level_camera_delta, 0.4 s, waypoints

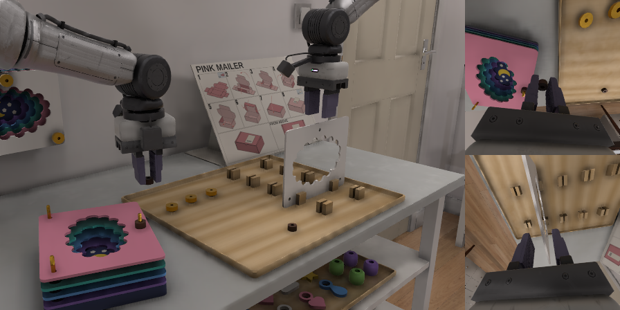R 190 198 974, 0 100 0, -67 0 74, 34. L -149 271 766, 0 100 0, 90 0 43, 17. Base. Camera 400, 0 29 96, 100 0 0

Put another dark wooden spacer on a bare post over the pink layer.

R500500500500500500500 L374503465500505500483 B500500500
